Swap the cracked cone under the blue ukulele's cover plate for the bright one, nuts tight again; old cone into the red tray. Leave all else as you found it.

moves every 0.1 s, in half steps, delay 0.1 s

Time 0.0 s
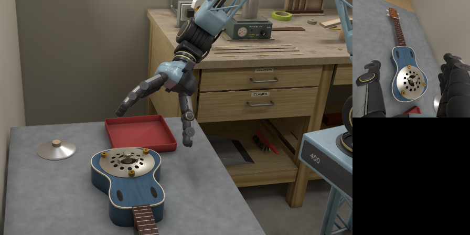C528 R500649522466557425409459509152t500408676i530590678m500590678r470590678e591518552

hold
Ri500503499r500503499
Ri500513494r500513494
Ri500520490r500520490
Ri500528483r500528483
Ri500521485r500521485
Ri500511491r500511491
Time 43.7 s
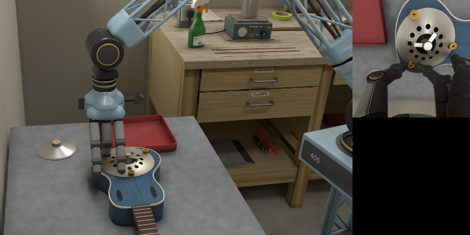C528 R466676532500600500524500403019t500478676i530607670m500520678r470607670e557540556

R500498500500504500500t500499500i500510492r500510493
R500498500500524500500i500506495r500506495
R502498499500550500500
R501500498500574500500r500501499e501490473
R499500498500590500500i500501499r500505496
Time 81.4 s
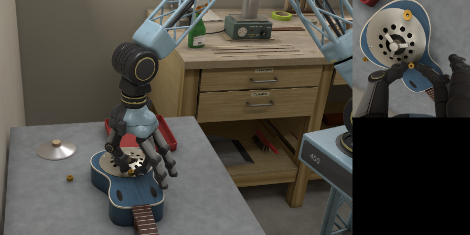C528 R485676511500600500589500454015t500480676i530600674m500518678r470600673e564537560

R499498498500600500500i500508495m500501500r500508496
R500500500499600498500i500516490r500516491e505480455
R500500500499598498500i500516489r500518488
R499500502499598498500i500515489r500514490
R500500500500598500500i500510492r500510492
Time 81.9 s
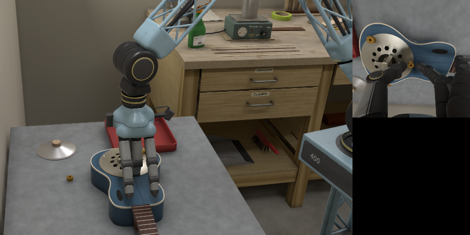C528 R485676511500600500520500402020t500477676i530614666m500521678r470614666e565531547

R500502500500598500500
R500502500500600500500e502490458
R500502500499600498500i500502498
R500500500499598498500r500501499
R500500500500598500500r500501499
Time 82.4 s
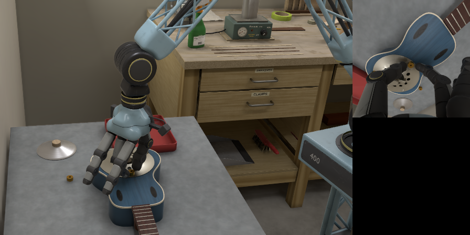C528 R485676511500600500435500424020t500477676i530623658m500521678r470623658e566527536

R500500500500598500500
R500502500500598500500
R500500500499596498500
R500500500499578498500
R500500500500554500500t500502500m500498500e500498485
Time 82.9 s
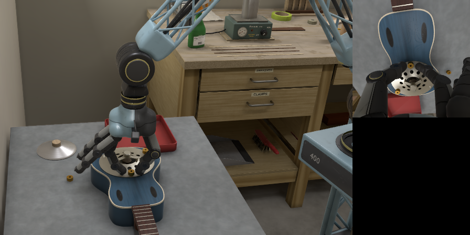C528 R485676511500600500400500502020t500477676i530624657m500521678r470624657e566525525

R500500500500526500500t500505500m500495500
R500500500500508500500t500505500
Rt500501500m500499500
Rt500503498i500497503m500496498r500497503
R500500500t500504498i500493506m500494497r500493506
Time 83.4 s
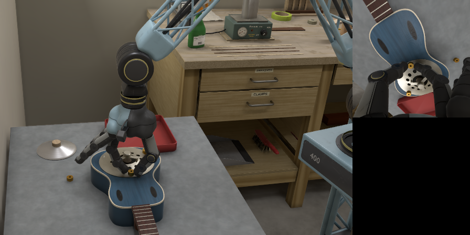C528 R485676511500600500404500527013t500480676i530624657m500517678r470624657e566525523

Rt500505498i500493506m500493498r500493506
Ri500492506r500492506
R500500500500496500500t500505499i500492506m500495499r500492506
R500500500500478500500i500492506r500492506
R500502500500454500500i500492505m500495498r500492505
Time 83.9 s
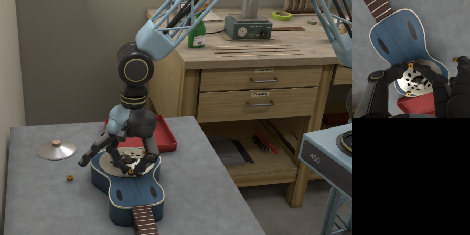C528 R485676511500600500403500526011t500481675i530615665m500515677r470615665e566525523

R500502500501428502500i500492505r500493504
R500502500501412502500
R500502500500404500500i500493504r500494503
R500502500502402499500
R500502500501402502500
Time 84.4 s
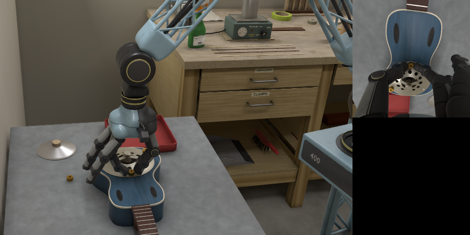C528 R485676511500600500407500463011t500481676i530604672m500515677r470605671e566526529

R500500500501404502500e496510547
R500502500500404500500
R500502500500404500500
R500500500500404500500
R501502502500404500500
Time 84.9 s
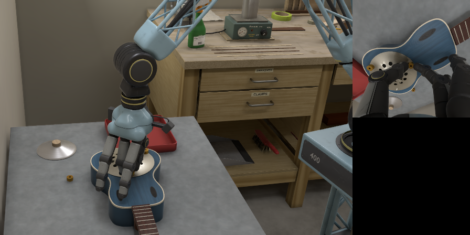C528 R485676511500600500468500405011t500481676i530601674m500515677r470601673e565528540

R500502500500402500500
R500502500501402502500
R500502500501404502500e495522553
R500502500500404500500
R501502502500404500500
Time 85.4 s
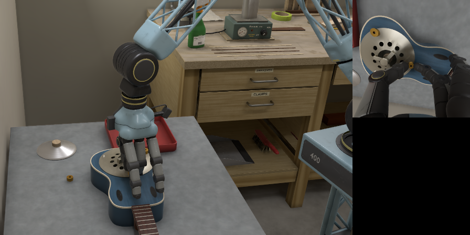C528 R485676511499600500553501415011t500482676i530601674m500516677r470601673e564533552

R500502500500406500500
R500500500500416500500
R500502500500430500500
R500500500500458500500
hold
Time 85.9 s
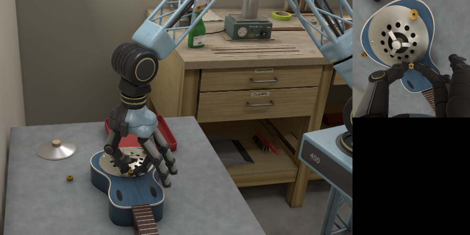C528 R485676511500600500597500477011t500482676i530601674m500516677r470601673e563539564

R500502500
hold
Rt500503499r500499501
R500500500t500501500m500498500r500499500
Rt500499500m500501500r500500499
Rr500501500
R500500500500504500500t500499500m500501500r500501500
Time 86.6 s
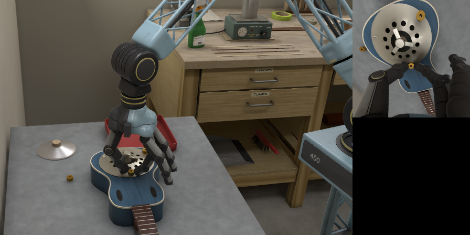C528 R485676511500600500599500483013t500481676i530601674m500517678r470600673e562539564

R500498500500524500500t500499500m500501500
R500498500500548500500t500497500m500503500
R501498498500572500500
R499498498500590500500i500506497r500505497
R500496500500598500500i500514491r500514491e509476454
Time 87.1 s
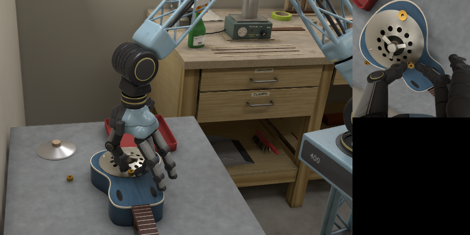C528 R485676511500600500585500447018t500478676i530601674m500520678r470601673e563536559

R500496500500600500500t500499500i500516489m500501500r500518488
R501498502499600498500i500515489r500516489
R499500498500598500500i500511492r500510493
R498500499500598500500i500508494r500506495
R500500500500598500500
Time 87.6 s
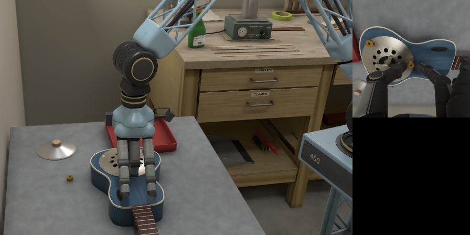C528 R485676511500600500511500401020t500477676i530622659m500521678r470623659e565530547

R500502500500598500500
R500504500499598498500r500504497e501490463
R500502500499600498500
R499500502500600500500r500503497
R500500500500598500500r500501499
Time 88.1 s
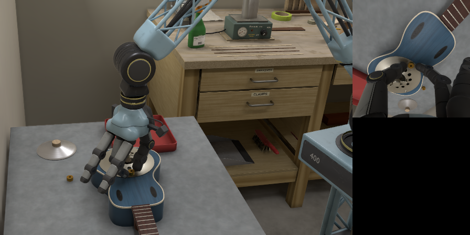C528 R485676511500600500429500430020t500477676i530624657m500521678r470624657e565527535

R502500499500598500500
R500500500500598500500
R500500500500594500500e502496468
R500500500500576500500
R501500502500554500500t500502500m500499500
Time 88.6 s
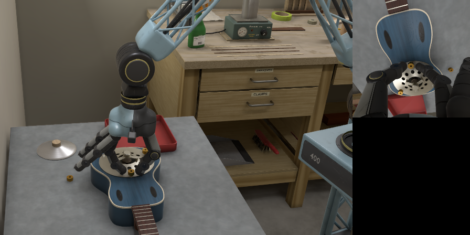C528 R485676511500600500400500509020t500477676i530624657m500521678r470625657e566525525

R500500500500528500500t500505500m500496500
R499500498500510500500t500505500
Rt500504500m500496500
R500500500t500502499m500498499r500499501
Rt500504498i500497503m500495498r500493506
Ri500493506
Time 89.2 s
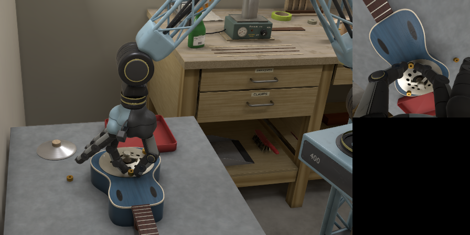C528 R485676511500600500404500527013t500480676i530624657m500517678r470625657e566525522

Rt500506498i500491508m500494498r500492506
R500500500500496500500i500492506r500492506
R500500500500476500500i500493505r500492506
R500502500500452500500r500492505
R500502500500428500500i500501500r500492505
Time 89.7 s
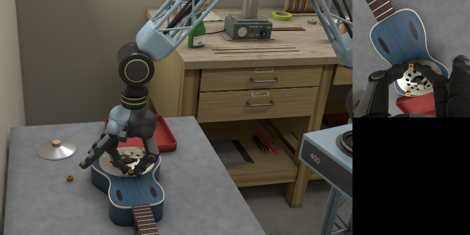C528 R485676511500600500402500520011t500481676i530611668m500516677r470613666e566525523

R500502500500412500500r500492505
R500500500500406500500r500492504
R500500500501404502500i500499500r500494503
R500502500501404502500i500497502e495510545
R500502500500404500500i500495503
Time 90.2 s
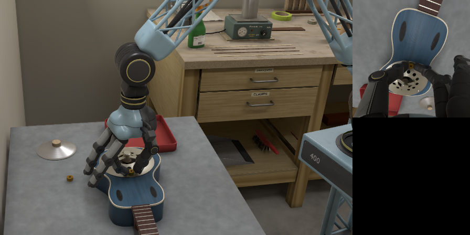C528 R485676511500600500415500447011t500481676i530610668m500516677r470601673e566526531

R498502501500404500500
R500500500500404500500
R500500500500404500500i500497501
R500502500500404500500
R500502500500404500500t500504499i500497502
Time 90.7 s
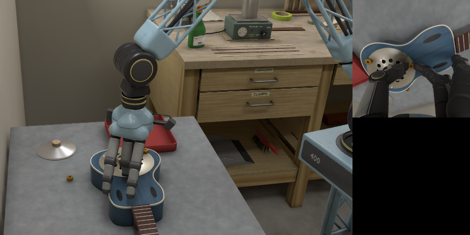C528 R485676511500600500486500401011t500482675i530605672m500516677r470600673e565529542

R500502500501404502500i500497502e495520551
R500502500501404502500
R500500500500404500500
R500502500500404500500
R500502500500404500500
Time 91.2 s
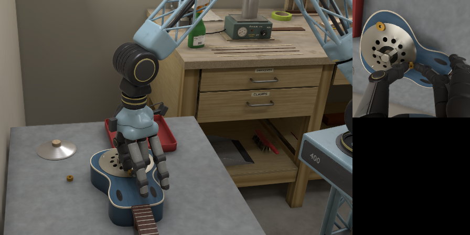C528 R485676511500600500566500425011t500482676i530601674m500516677r470600673e564534555

R502500499500414500500
R500500500500430500500
R500502500500460500500
hold
R500502500500498500500
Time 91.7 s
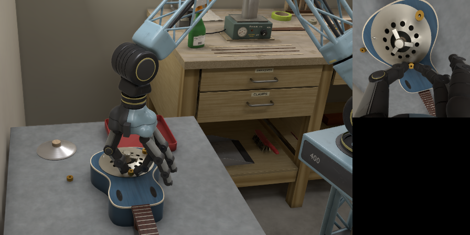C528 R485676511500600500598500483011t500482676i530601674m500516677r470600673e562539564

hold
hold
R502500499t500503499m500496499
R502498499t500501500m500498500
Rt500499500m500501500
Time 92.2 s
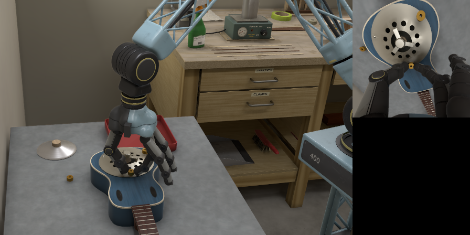C528 R485676511500600500599500484011t500482676i530601674m500516677r470600673e563539564

R500500500500504500500
R500500500500524500500t500499500m500501500
R500498500500548500500m500501500
R501498498500574500500t500497500m500503500e506480467
R499496498500590500500
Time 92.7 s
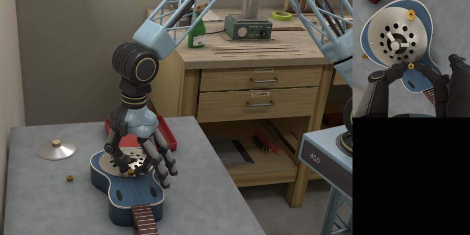C528 R485676511500600500592500461014t500480676i530601674m500518678r470600673e563538562

R500498500499598498500
R498496499499600498500i500504498m500501500r500504498
R500498500500600500500i500514491r500513492
R500498500500598500500i500516490r500518488
R500500500500598500500i500515490r500517488
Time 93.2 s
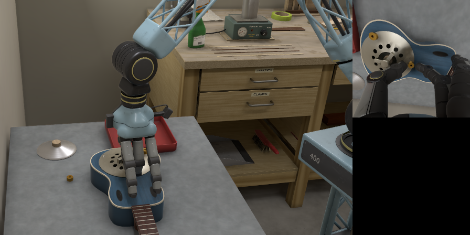C528 R485676511500600500528500404019t500477676i530609669m500520678r470608669e565531549

R498502499500598500500i500511491r500512491
R499502498500598500500e502488460
R502502499499598498500t500499500i500505496r500504497
R501502502499600498500m500501501
R498502501500600500500
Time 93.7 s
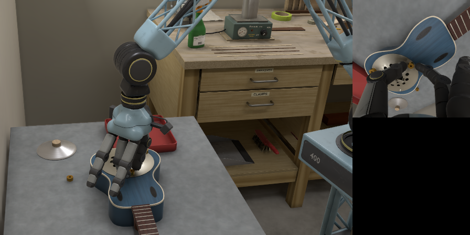C528 R485676511500600500443500418020t500477676i530620661m500520678r470624658e565528538

R500500500500598500500i500505496
R502500499500598500500
R500500500500598500500i500502498
R500500500500594500500
R500500500500576500500e502498477
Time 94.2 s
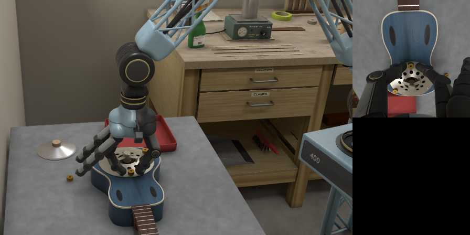C528 R485676511500600500400500493021t500477676i530625657m500521678r470624657e566526527

R500500500500554500500t500502500m500497500
R500500500500528500500t500506500m500494500
R500500500500510500500
Rt500503499i500499501m500495498r500499501
Rt500505498i500494505m500492497r500493506
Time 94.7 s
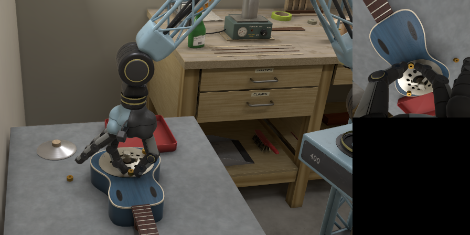C528 R485676511500600500404500527013t500480676i530624657m500517679r470624657e566525523

Ri500493506m500493497
R500500500500496500500t500506498i500492506m500493498r500492506
R500500500500476500500i500492506r500492506
R500500500500454500500i500492506r500492506
R500500500500430500500i500492505r500492505
